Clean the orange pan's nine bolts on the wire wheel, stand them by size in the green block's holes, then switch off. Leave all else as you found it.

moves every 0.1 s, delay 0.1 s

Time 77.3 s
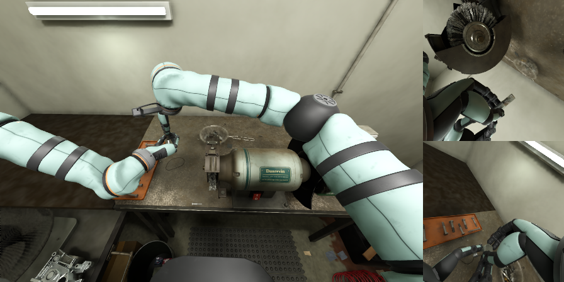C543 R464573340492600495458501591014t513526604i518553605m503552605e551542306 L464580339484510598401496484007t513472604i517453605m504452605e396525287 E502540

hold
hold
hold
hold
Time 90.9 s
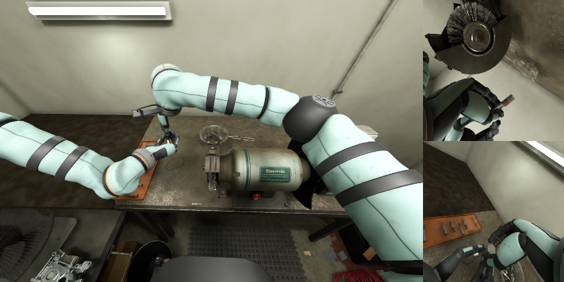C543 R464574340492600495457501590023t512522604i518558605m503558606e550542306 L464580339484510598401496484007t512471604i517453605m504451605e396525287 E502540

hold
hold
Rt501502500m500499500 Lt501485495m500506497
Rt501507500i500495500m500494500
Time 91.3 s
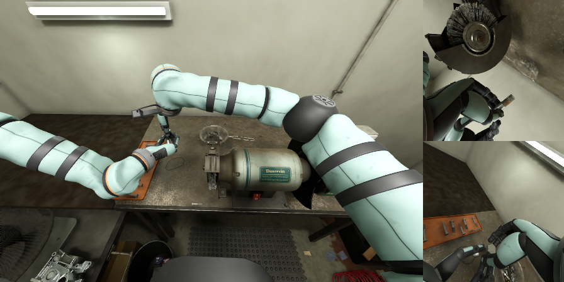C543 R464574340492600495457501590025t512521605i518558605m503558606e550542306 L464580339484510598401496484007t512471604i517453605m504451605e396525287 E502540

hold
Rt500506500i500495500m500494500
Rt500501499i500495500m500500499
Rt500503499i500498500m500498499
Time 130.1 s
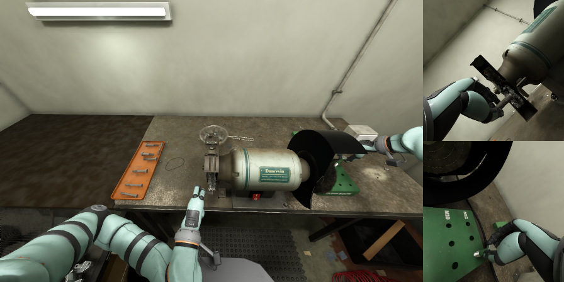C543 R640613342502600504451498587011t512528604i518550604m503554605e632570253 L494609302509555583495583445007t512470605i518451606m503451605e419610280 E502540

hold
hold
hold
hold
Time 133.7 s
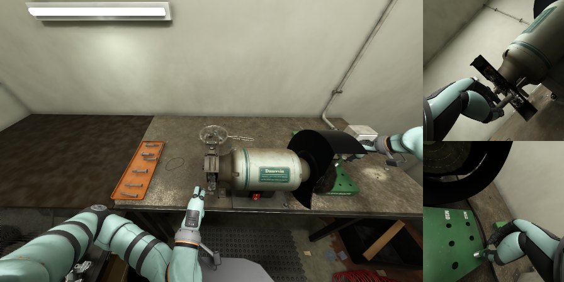C543 R640613342502600504451498587011t513528604i518550605m504554605e632570253 L494609302509555583495583445007t513470605i519452606m503451605e419610280 E502540

R499506500499500500500 L499500501500501500500
R499509500 L499499502
R500510500 L500500502
R500509499 L500500501
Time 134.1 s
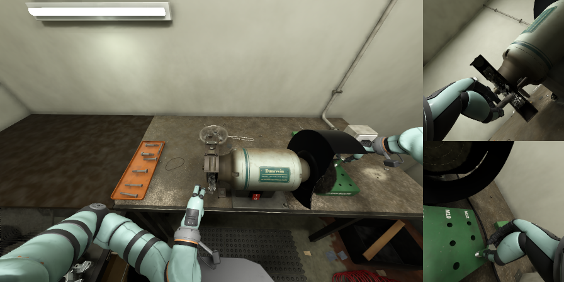C543 R639615343502600503450499587011t513528604i518550605m504554605e631571254 L493608303510555583494583445007t513470605i519452606m503451605e418609281 E502540

R500506499 L500500501
R500503499
Lt504482494i498509496
hold
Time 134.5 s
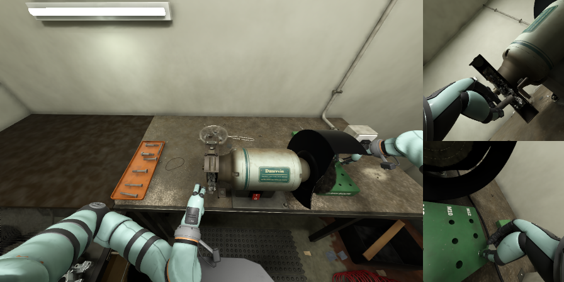C543 R640618343502600503451499587011t513528604i518550605m504554605e631573254 L494608304510555583494583445007t512471605i519453606m503451606e418609281 E502540

hold
hold
hold
hold
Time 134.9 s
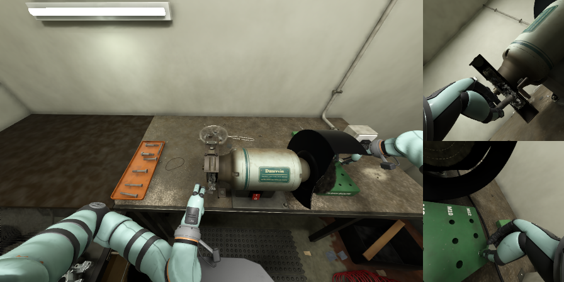C543 R640618343502600503451499587011t513528604i518550605m504554605e631573254 L494608304510555583494583445007t512471605i518453605m503451606e418609281 E502540

hold
hold
hold
hold
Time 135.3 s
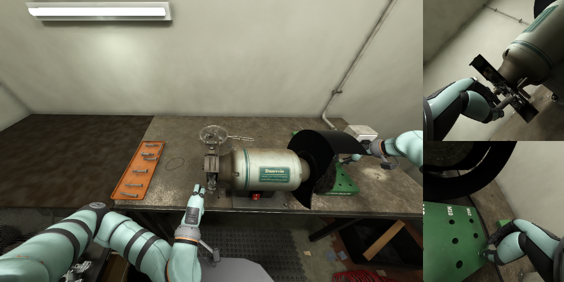C543 R640618343502600503451499587011t513528604i518550605m504554605e631572254 L494608304510555583494583445007t512471605i518453605m503451606e418609281 E502540

Lt505482493
hold
hold
hold
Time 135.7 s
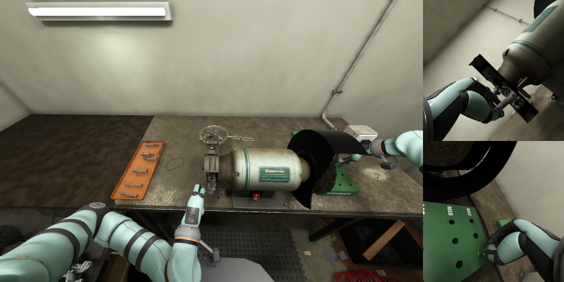C543 R640618343502600503451499587011t513528604i518550605m504554605e631572254 L494608304510555583494583445007t512471605i518453605m503451606e418609281 E502540

hold
hold
hold
hold
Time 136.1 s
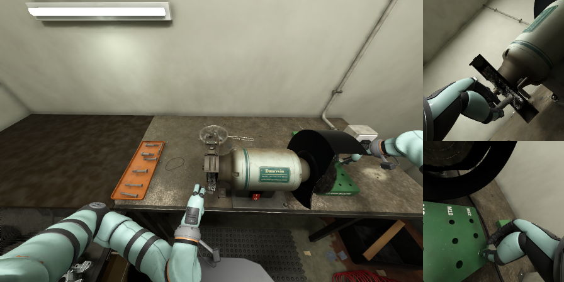C543 R640618343502600503451499587011t513528604i518550605m504554605e631572254 L494608304510555583494583445007t512471605i518453605m503451606e418609281 E502540

hold
hold
hold
hold
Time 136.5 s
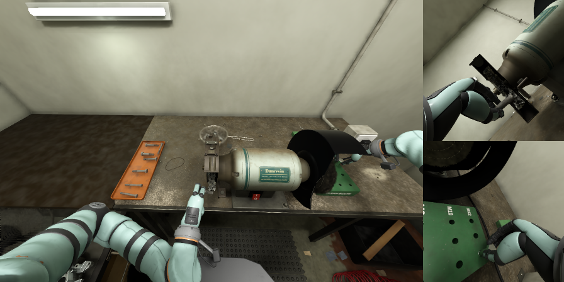C543 R640618343502600503451499587011t513528604i518550605m504554605e631573254 L494608304510555583494583445007t512471605i518453605m503451606e418609281 E502540

hold
hold
hold
Rt500511497i500497499
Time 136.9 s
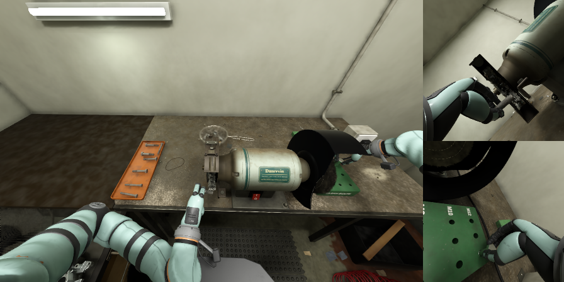C543 R640618343502600503451499587011t513528604i518550605m504554605e631572254 L494608304510555583494583445007t512471605i518453605m503451606e418609281 E502540

Rt500505499i500499500m500497499
Rt500499500i500501500m500501500
hold
Rt500498500i500502500m500502500
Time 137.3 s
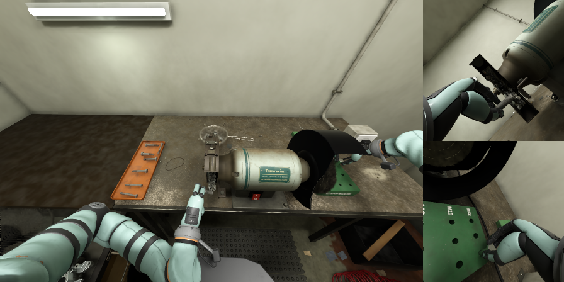C543 R640618343502600503451499587012t513527605i518550605m503554606e631573254 L494608304510555583494583445007t512471605i518453605m503451606e418609281 E502540

Rt500498500i500502500m500502500
Rt500496500i500504500m500504500
R500501500t500493500i500506501m500505500
Ri500506501m500503500
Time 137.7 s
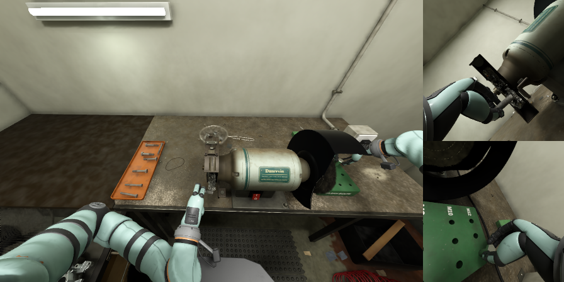C543 R640618343502600503451499587018t513525605i518553605m503557606e631572254 L494608304510555583494583445007t513471605i518453605m503451606e418609281 E502540

hold
Ri500503500
hold
hold
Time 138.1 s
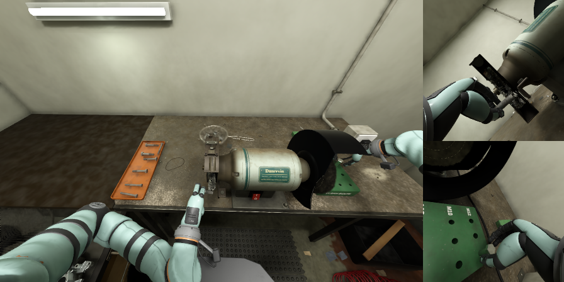C543 R640618343502600503451499587028t513519605i518559606m503560606e631573254 L494608304510555583494583445007t513471605i518453605m503451605e418609281 E502540

hold
hold
R500498499
R500495499
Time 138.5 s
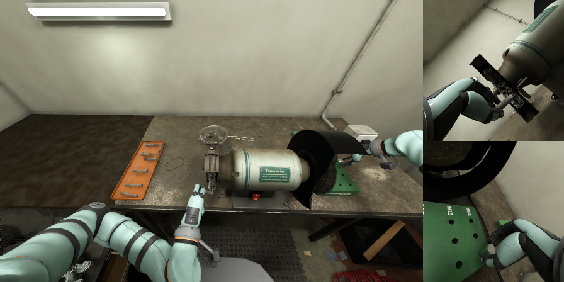C543 R640618343502600503451499587028t513519605i518560606m503560606e631573254 L494608304510555583494583445007t513471605i518453605m503451605e418609281 E502540

R499488499
R499481500
R498471500
R496462500
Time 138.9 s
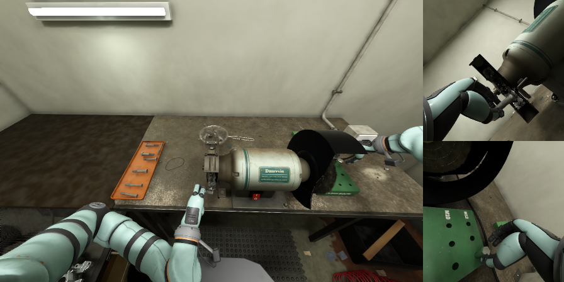C543 R639612343502600503451499587028t513519605i518560606m503560606e632570254 L494608304510555583494583445007t513471605i518453605m503451605e418609281 E502540

R494455501
R492449501 Lt506481493i499508497m500508496
R488447502499500500500
R483447504499501500500
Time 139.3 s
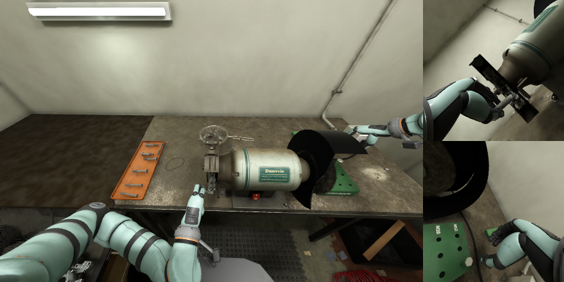C543 R637593344502600503451499587028t513519605i518560606m503560606e633561254 L494608304510555583494583445007t513471605i518453605m503451605e418609281 E502540

R477448506
R472451507499502501500
R468454507499503502500
R465457505500503501500
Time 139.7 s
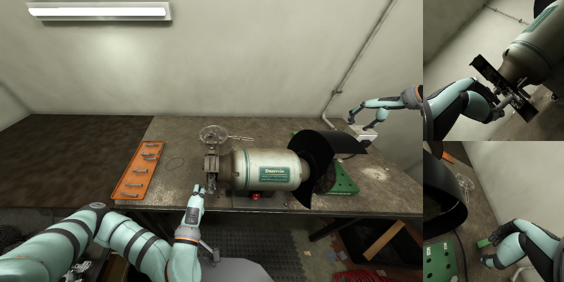C543 R628569346502600501452500588028t513519605i518560606m503560606e631551259 L494608304510555583494583445007t513471605i518453605m502452605e418609281 E502540

R460464501500503501500
R455473496500504501500
R450482491500504501500
R445489487500505501500 Lt504481493
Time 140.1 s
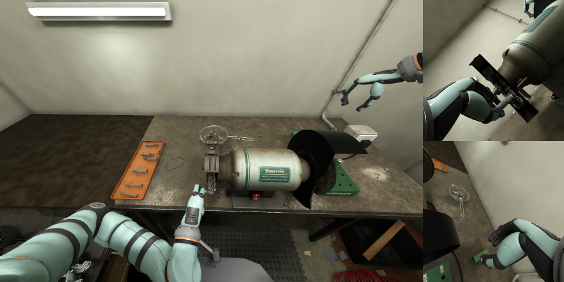C543 R610553347501600500457500590028t513519605i518560606m503560606e629544263 L494608304510555583494583445007t513471605i518453605m502452605e418609281 E502540

R443492485500505501500
R443493484500505501500
R443494484500505501500
R443494485500505501500
